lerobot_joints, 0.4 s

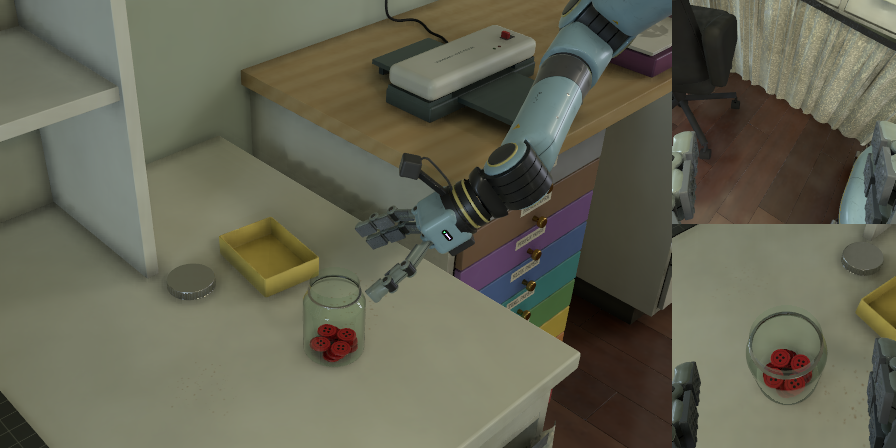R joints -36 44 120 -20 -60 -96, 325 -510 146, 60 -53 -61, -66 -75 0, 104. L joints 8 34 67 95 -75 93, 459 338 111, 34 -78 -52, -88 -47 13, 104. Torso joints 557. Camera 1008 151 862, -57 -60 -56, -73 68 1
{"right_j1.pos": -36.2, "right_j2.pos": 44.1, "right_j3.pos": 119.6, "right_j4.pos": -19.5, "right_j5.pos": -59.8, "right_j6.pos": -96.0, "right_grip.pos": 100, "left_j1.pos": 7.5, "left_j2.pos": 33.9, "left_j3.pos": 67.0, "left_j4.pos": 95.3, "left_j5.pos": -74.7, "left_j6.pos": 93.4, "left_grip.pos": 100, "t1.pos": 556.6}

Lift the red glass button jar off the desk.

{"right_j1.pos": -34.4, "right_j2.pos": 41.7, "right_j3.pos": 116.4, "right_j4.pos": -20.1, "right_j5.pos": -57.2, "right_j6.pos": -97.7, "right_grip.pos": 100, "left_j1.pos": 7.7, "left_j2.pos": 33.8, "left_j3.pos": 66.7, "left_j4.pos": 95.2, "left_j5.pos": -74.7, "left_j6.pos": 93.2, "left_grip.pos": 100, "t1.pos": 556.8}
